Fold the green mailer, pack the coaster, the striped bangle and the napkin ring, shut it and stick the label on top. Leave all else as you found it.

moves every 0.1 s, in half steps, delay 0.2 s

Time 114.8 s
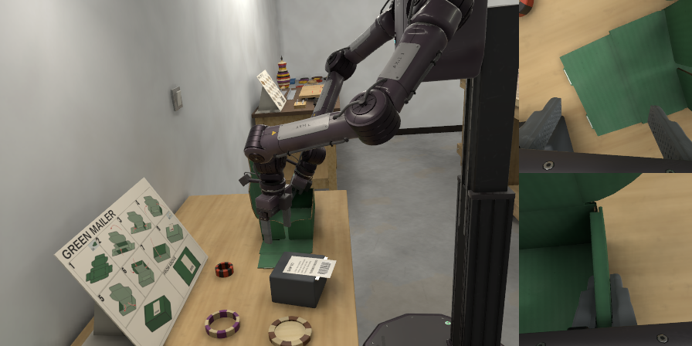C519 R506655603449586507515500599009e569543651 L498638516501600505554496584088e553550468

L500546500500464500500
L500546500500464500500
L502542498500466498500
L500526502500478500500
hold
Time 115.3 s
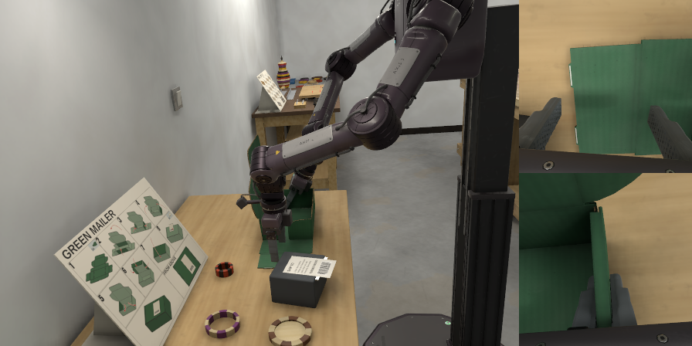C519 R506655603449586507515500599009e569543651 L497651515501600505521495598088e555554473

hold
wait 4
L501498504
hold
hold
hold
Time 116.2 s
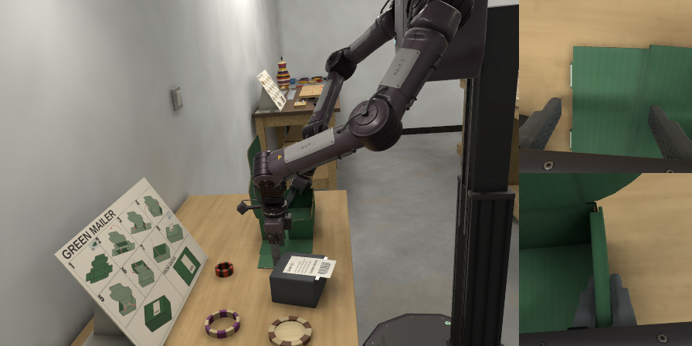C519 R506655603449586507515500599009e569543651 L497653515500600505515495599088e556556474

L505512503
L507524505500498498500
L505524505
L501516504
L503510503
L503508503
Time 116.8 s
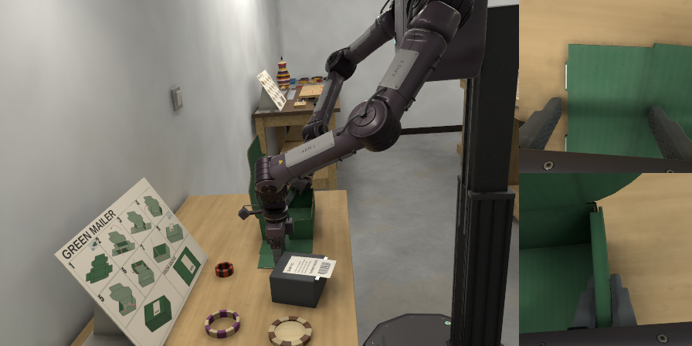C519 R506655603449586507515500599009e569543651 L498657516501600505514495599088e556557476

L502508508500500500500
L503508514
L504506520
L506504525
L505500522
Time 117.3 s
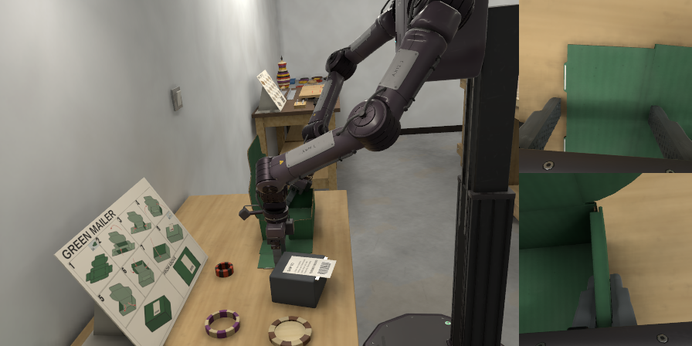C519 R506655603449586507515500599009e569543650 L498658516500600503514497599088e556557477

L503494516
L503482516
L504472518
L505466523
L506462529
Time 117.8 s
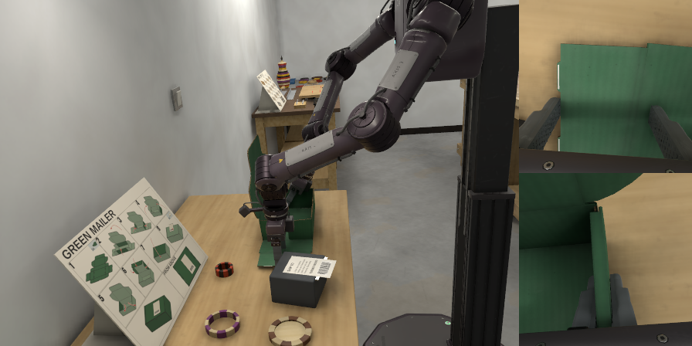C519 R506655603449586508515500599009e569543651 L498656517501600503514497599089e556557477

L506462536
L507468540
L507472543
L507478541
L503492514
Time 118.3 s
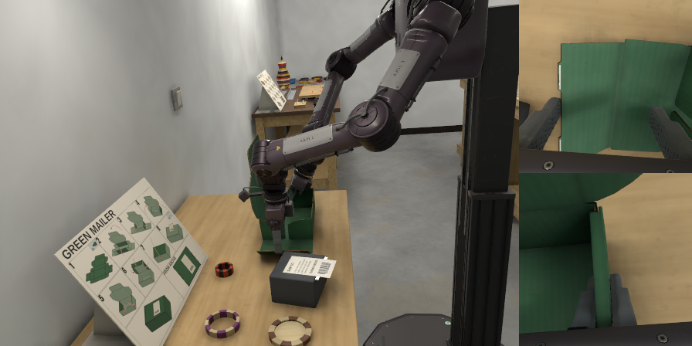C519 R506655603449586508515500599009e569543651 L499646522500600502514498599090e556556476

L498510482
L495536458
L494556454
L498558472
L499544496502500502500
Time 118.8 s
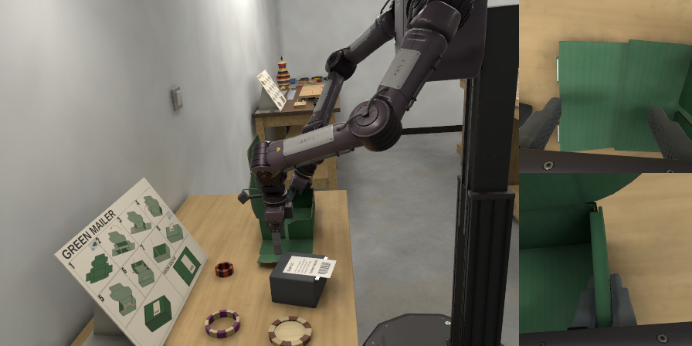C519 R506655603449586507515501599009e569543651 L498649518501600504514496599088e556556475

L501522514506500501500
L505500522510500500460
L504480520511500506460
L503468514510500510460e518496461
L505464523504500518500
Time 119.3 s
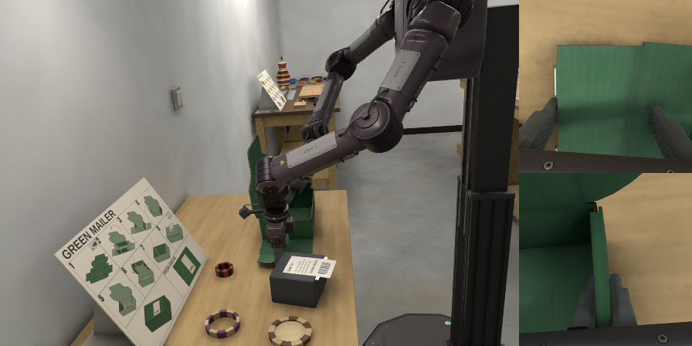C519 R506655603449586507515500599009e569543651 L498656518500599510514490598088e557557476

L507466540495500526460
L507480543492500528460
L506494525489498527460
L502498508493498516460
L502500502499498504460
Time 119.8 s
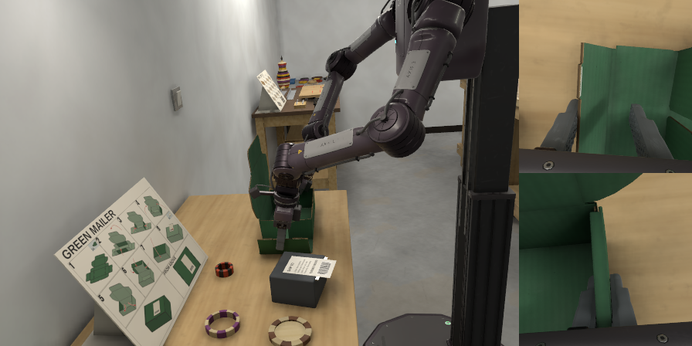C519 R506655603449586508515500599009e569543651 L499648522482598509516494599049e564557466

L500500502500500502460
L501500504500500500500
hold
hold
hold
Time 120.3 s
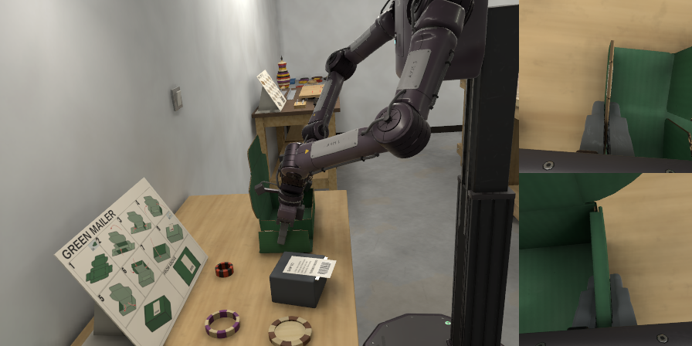C519 R506655603449586507515500599009e569543651 L499648524475597506515498599003e566557464

hold
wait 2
L501488504494500501500
L502476510490498502500
L502466518488498501500
L503460524488496501510
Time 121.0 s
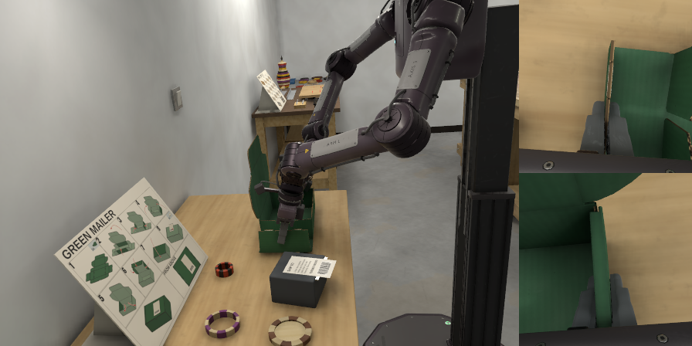C519 R506655603449586507515500599009e569543651 L499648524475597506514498599002e566557464

L505458532490496502507
L505460540492496502500
L506462548494496501500
L505466552494496501500
L506474556492498502500
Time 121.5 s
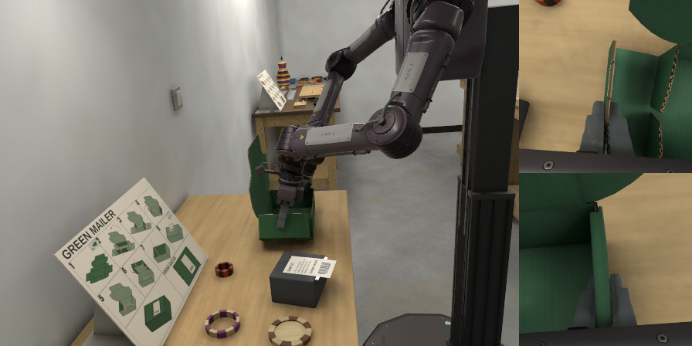C519 R506655603449586507515500599009e569543651 L500637529473596493512510599009e564560471

L506480558490498502500
L507488560488496503500e487510570
L506496556488494503540e486506568
L504500538492496502500e493502542
hold
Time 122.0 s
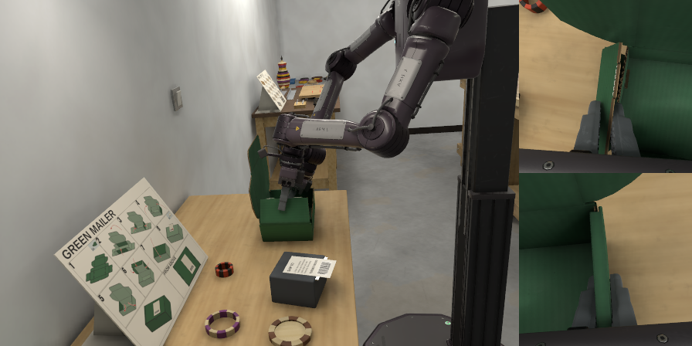C519 R506655603449586507515500599009e569543651 L502630543472595484509520598010e562564487

hold
hold
hold
hold
hold
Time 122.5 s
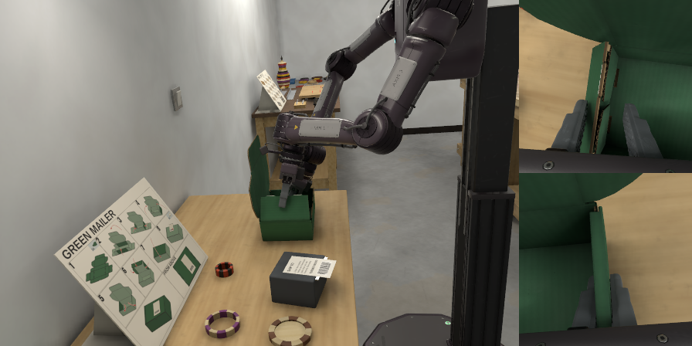C519 R506655603449586507515501599009e569543651 L503630547471594479508524597043e561565492

L502496498502500500500
L497470478508504500500e530514479
L491448451516506501500e559526463
L486458425521506502500e560516438
L483482414521506504500e538492412
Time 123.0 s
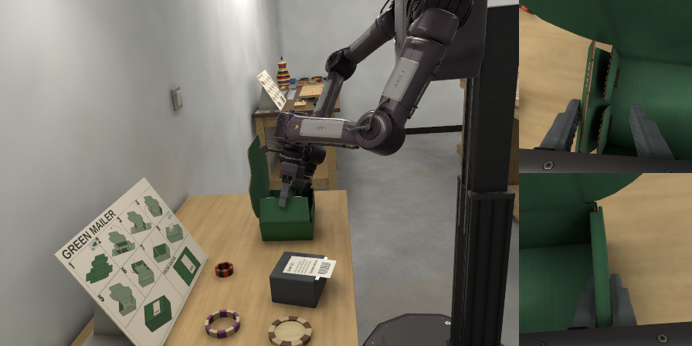C519 R506655603449586507515501599009e569543651 L503629547471594481508522597050e564566490

L481500410521506504500e525474396
L479510411521506502500
L481510412521506504500
L483514420519506504500
L483544450518506506500
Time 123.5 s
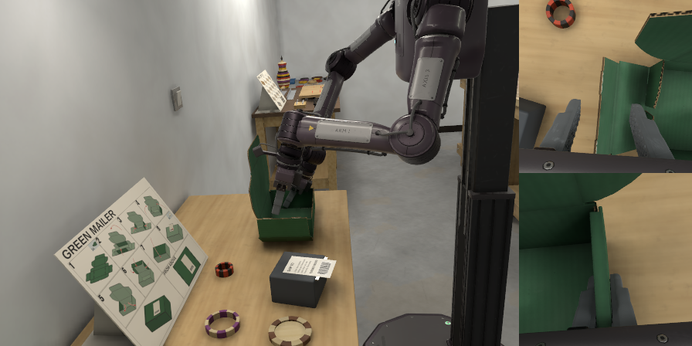C519 R506655603449586507515500599009e569543651 L498623522469595504514500599050e576564467

L481570488517506511500
L491556535523510511500
L504524573529512510500
L511492588526510505500
L513472587518508500504
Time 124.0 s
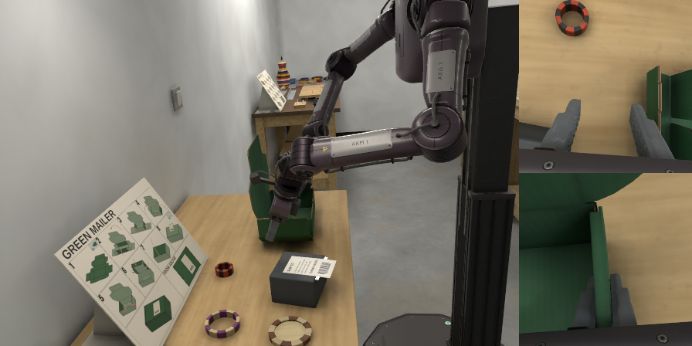C519 R506655603449586507515500599009e569543651 L493634513463590525522482596050e583560457

L512476592514506499500
L511494596510504498506
L511512590
L510528576500502500500
L514540548497500503500
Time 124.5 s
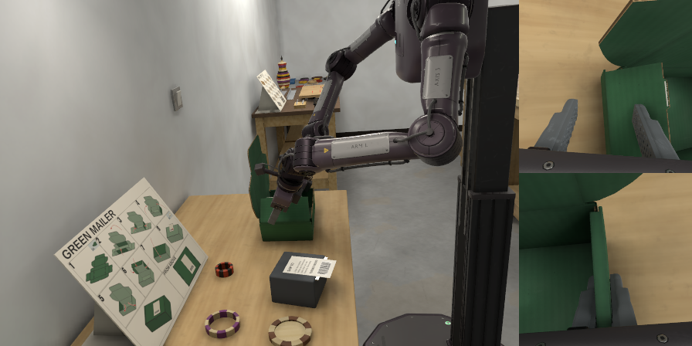C519 R506655603449586507515500599009e569543651 L496631538465583542529467590055e583565465

L515546521493496506496
L512548508483490506500
L506546501473486508482
L502542498469484509500e486504519
L499540494469484509469e478502521
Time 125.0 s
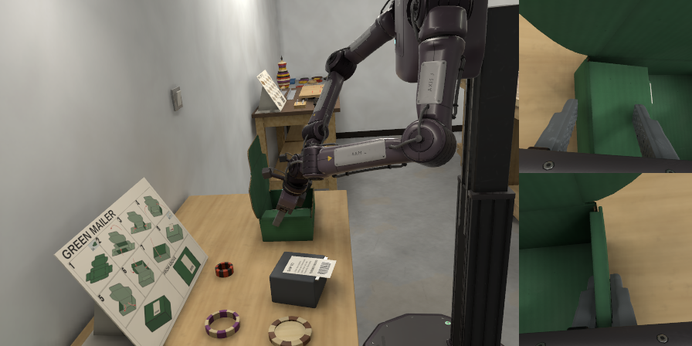C519 R506655603449586507515500599009e569543651 L499641549461585536527473592055e583568472

L498536492475486507500e478502521
L504536499481490506482
L499538494489496504500
L495536497498500502493
L496534501500500500495
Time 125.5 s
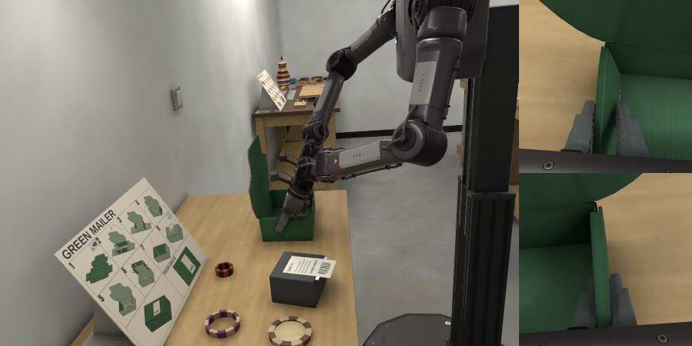C519 R506655603449586507515500599009e569543650 L498649546450586508514499599015e579569477

L498522500500500498495
L500516502500500498495
L500516502
hold
hold
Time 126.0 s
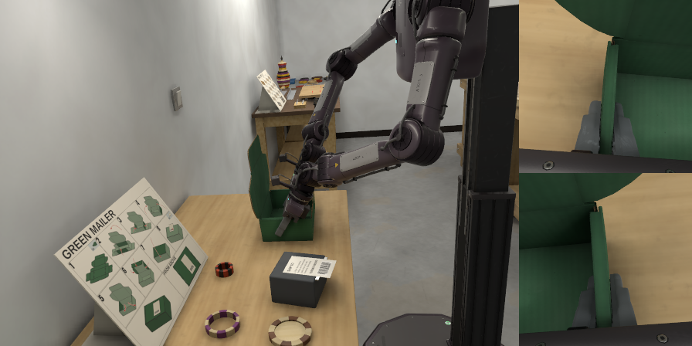C519 R506655603449586507515500599009e569543650 L497652545448585507514500599009e578569478

hold
L500518502500500498508
hold
L500520502
L502522500
L502524500500500498508
L502522500
L504518499
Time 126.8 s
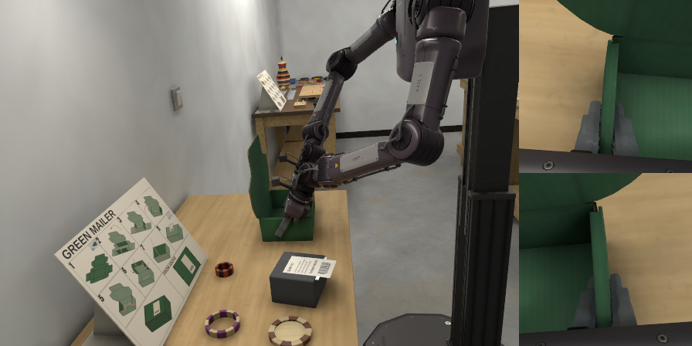C519 R506655603449586507515500599009e569543650 L497653545448585507514500599009e578569478

L503518497
hold
hold
L503518497500502498506
L503520497
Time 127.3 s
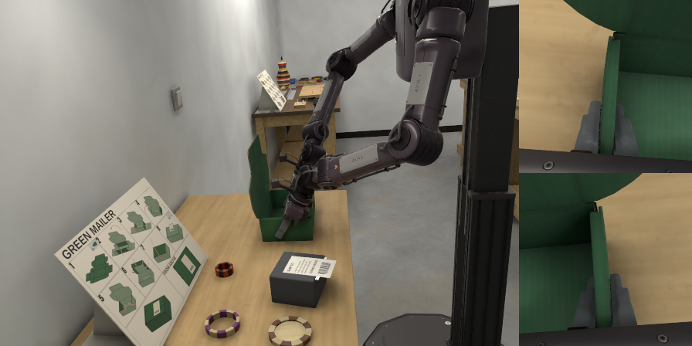C519 R506655603449586507515500599009e569543650 L497654545448585507514500599009e578569479

L503522495
L505524495
L505528493
L505530493
L507532492
L506536490
L506538490
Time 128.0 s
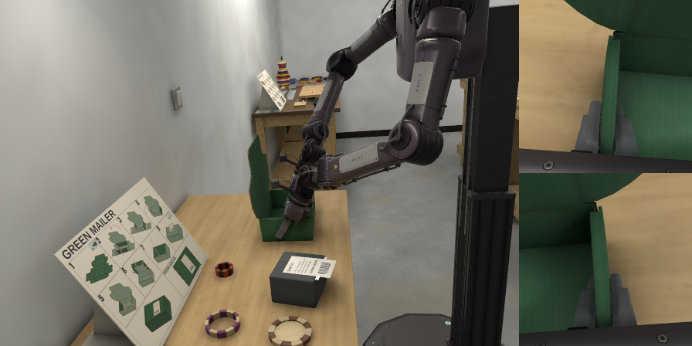C519 R506655603449586507515500599009e569543650 L497654545449586507514500599009e578569479

hold
L506536490500500500500
hold
hold
R503514505502500502500 L503518495498500502490
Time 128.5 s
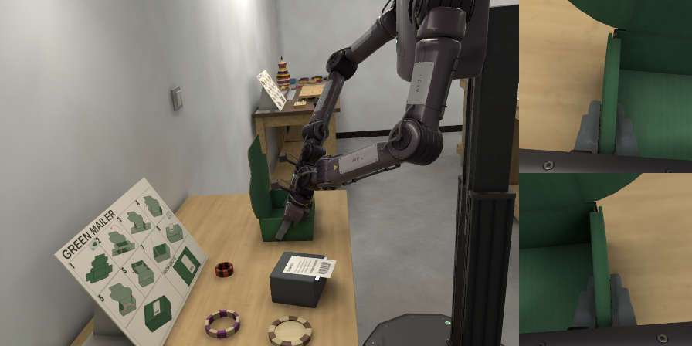C519 R506655603449586507515500599009e569543650 L498655545450586508514499599010e578569479

R498504502502498500515 L500504502498500502515
R496500501 L500502502
hold
hold
hold
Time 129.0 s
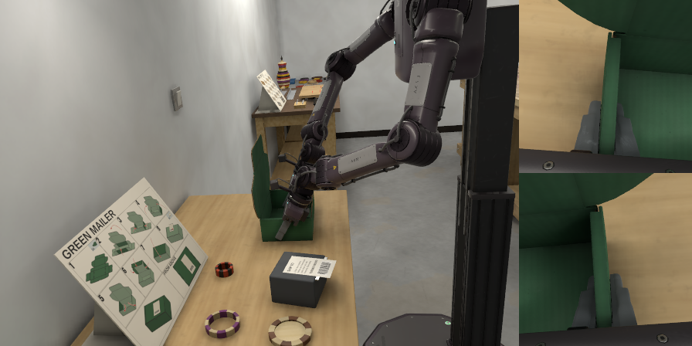C519 R505655604450586508514500599009e569543651 L497655545450586506514501599009e578570479

hold
R502496500e495494497 L504496499
R502462500e495478515 L504460499
R502424500e501464534 L502418498
R503406503e507460541 L502398489
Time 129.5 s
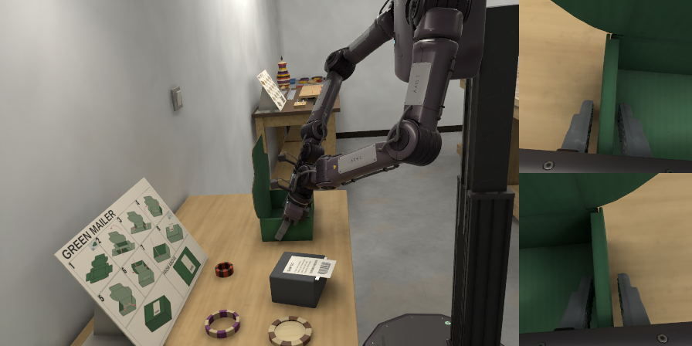C519 R505654604450586507514500599024e569542651 L497654546450586507514500599025e579569479

R506408507500500500531e509460541 L505404474500498500540
R512426516502492498500 L504436442501490496540
R515446521501482494500 L505470411502484491540
R518462527500474490500 L506490396502482489540
R521470530501470487500 L507496390502480489540e548498486
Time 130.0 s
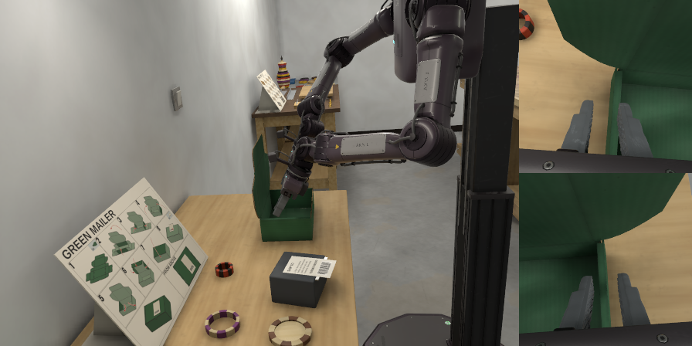C519 R507632605450586506511499599024e571531662 L498632539450586506511500599025e584567469

R526476533501470487500 L509500392502480489540
R526476535501470487500 L509500392502482489540
R528478535501470487500 L510500394500482490537
R528478537502470489500 L508498394500482492500
R526478537502470489500e521468520 L508498394502482491500
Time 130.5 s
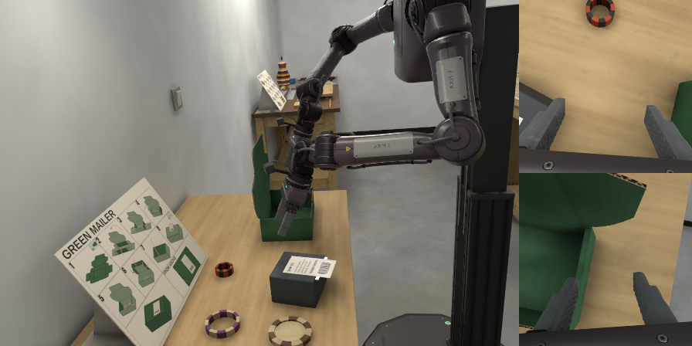C519 R512624614460591495484499599055e578521672 L499630510459591500493497600088e599567465

R523480532502474489500 L510500394502480489500
R516486517500484492500 L508500394500480490500e492506510
L508498394500482490500e482504504
R500500500 L508496394502482489500
L508498394502482489500
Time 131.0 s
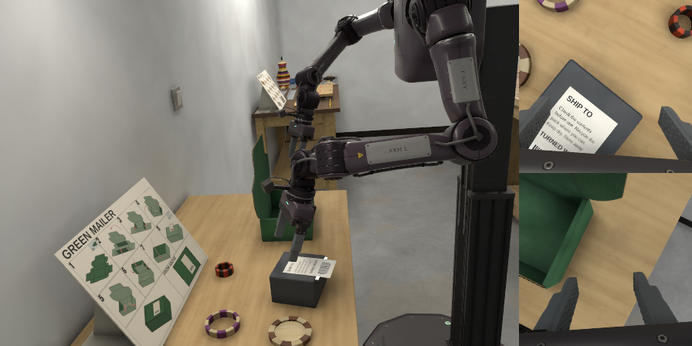C519 R519618622471595487461501592055e584514678 L501630480468594494475497597110e603569468

L508498396500482490500
L509500398500482490500
L509520410500484492500
L507542429501488494500
L506554460499492496500
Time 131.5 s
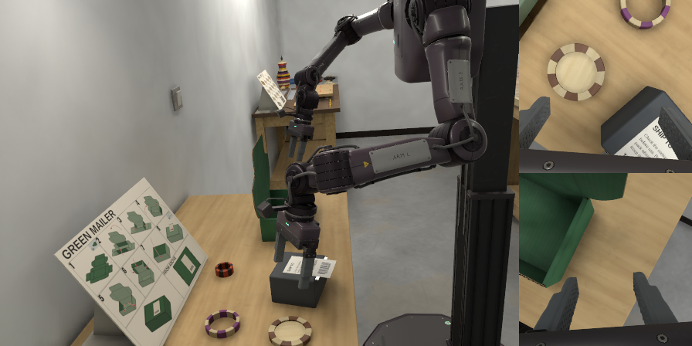C519 R518618622471595487460501592055e584514678 L503630451478597491459499591110e596568468

L503552487
L502534500
hold
L503498503500500502500
hold
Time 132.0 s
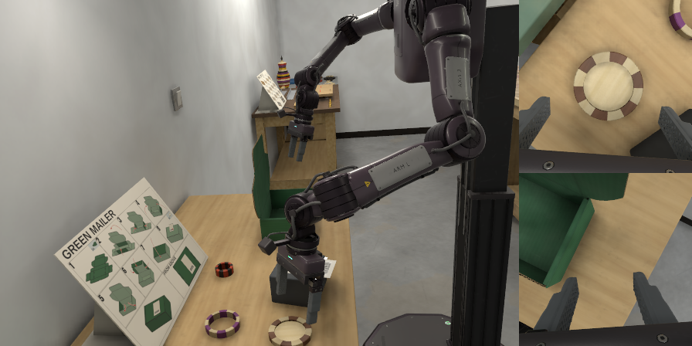C519 R518618622471595487461501592055e584514678 L504642441482598490453500588110e594566463

hold
hold
hold
R503500503
R505498505
hold
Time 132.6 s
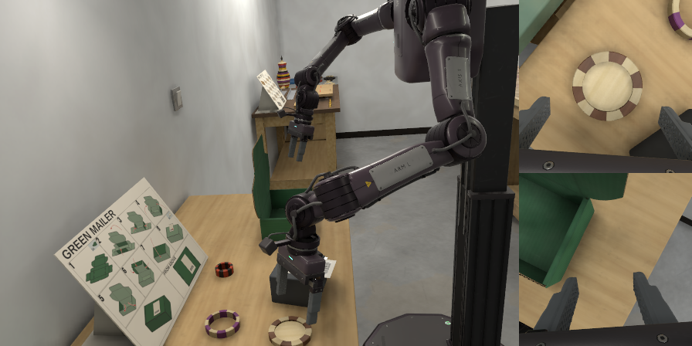C519 R518618622471595487460501592055e584514678 L504642441482598490453500588110e594566463

hold
hold
L496524499
L489548498
L489552496
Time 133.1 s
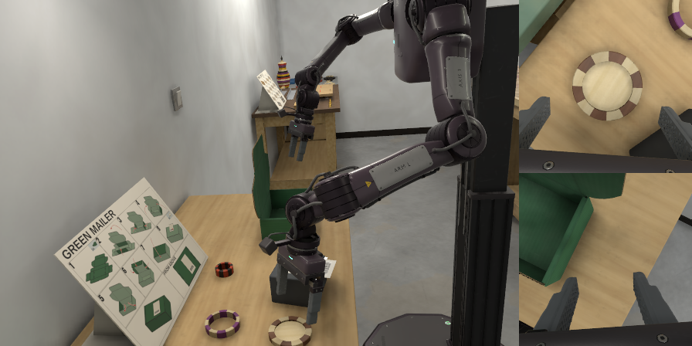C519 R519618623471595487460501592055e585514678 L504643441482598490453500588110e594566463

L492544493
L495534495
R502500502 L498526498
L500512500
hold
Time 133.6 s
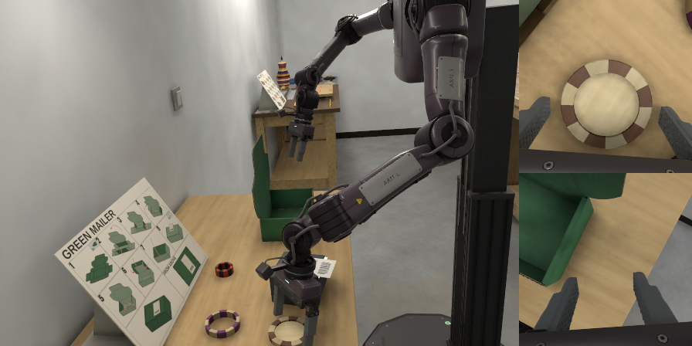C519 R519618623471595487460501592055e585514678 L501656440482598491453500588110e588565463

hold
L502498502500500500472
hold
hold
hold
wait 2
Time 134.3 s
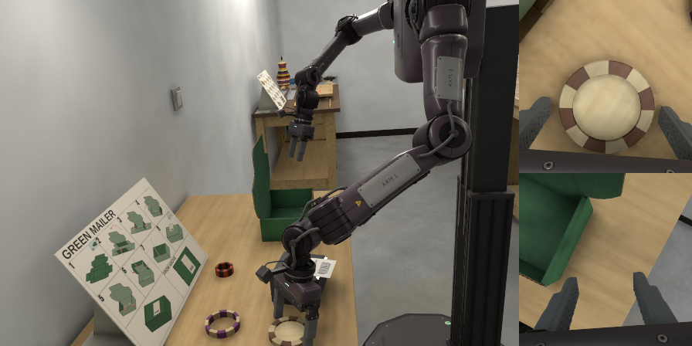C519 R519618623471595487461501592055e585514678 L501657440482598490453500588103e587565463

hold
hold
L502466500
L502430502
L502408502
L503402505500502500500
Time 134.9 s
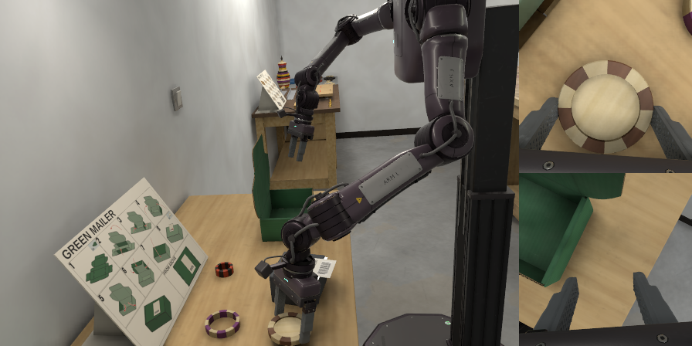C519 R518618623471595487460501592055e585514678 L500652440482598490453500588093e589565463

L504410528500504500500e499506513
L504428558500506498500
L504458583500510498500
L504486602500512500500
L505498607502514500500
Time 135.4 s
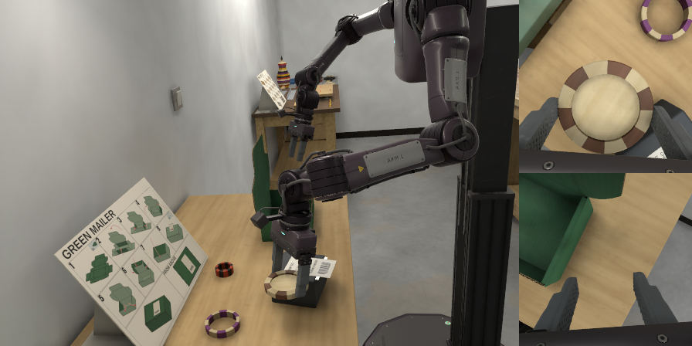C519 R519618623471595487461501592055e585514678 L501630449481598491457500590093e592567466

L507498607502514500500
L507498607500514500500
L507500607500514500500
R502498500 L506498605500512500500
L504498603500512500500
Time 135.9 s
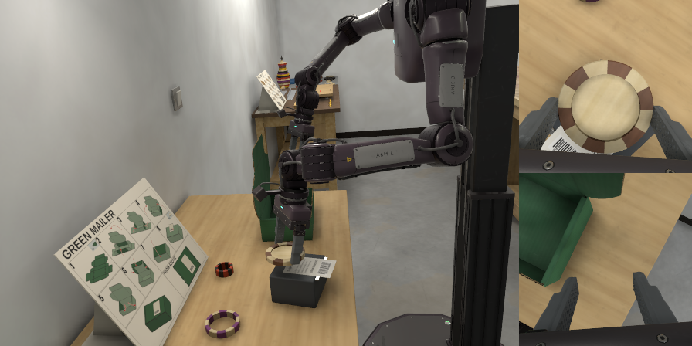C519 R519618623471595487461501592055e585514678 L502629478480598493469500595093e595572476

L504498605502514502500
L506498605502514502500
L506498605500514500500
L506498605500514500500
L506498605502514500500
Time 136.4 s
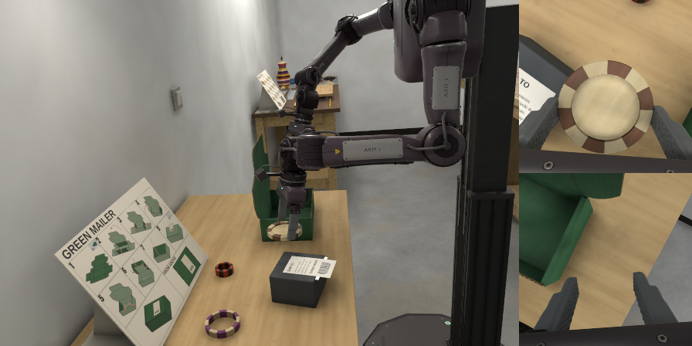C519 R519618623471595487461501592055e585514678 L503629508480598496481500598093e595574483

L504498603502512500500e461500519
L506498603500512500500
L506498603500514500500
L506498605502514502500
L506498605502514502500
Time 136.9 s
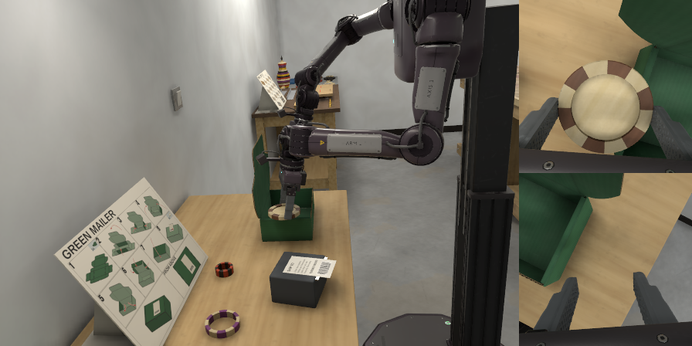C519 R519618623471595487461501592055e585514678 L505629537480598498494501600093e586574488

L506498603500514500500
L506498603500514500500
L506498603502514500500
L506502601502512500500
L500522584502510502500
